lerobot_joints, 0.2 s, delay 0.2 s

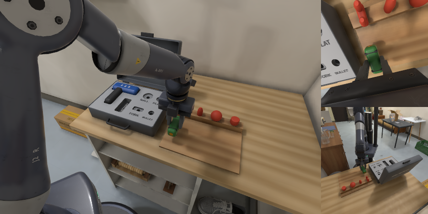R joints -19 36 84 1 59 -21, 500 155 71, -1 1 -100, 64 -77 -1, 33. Torso joints 387. Camera 279 -179 517, 32 66 -67, 89 -46 -3
{"j1.pos": -19.2, "j2.pos": 36.5, "j3.pos": 84.4, "j4.pos": 0.6, "j5.pos": 59.3, "j6.pos": -20.8, "grip.pos": 30, "t1.pos": 387.1}

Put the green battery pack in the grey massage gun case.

{"j1.pos": -27.9, "j2.pos": 30.9, "j3.pos": 84.3, "j4.pos": 0.5, "j5.pos": 64.9, "j6.pos": -12.0, "grip.pos": 0, "t1.pos": 387.1}
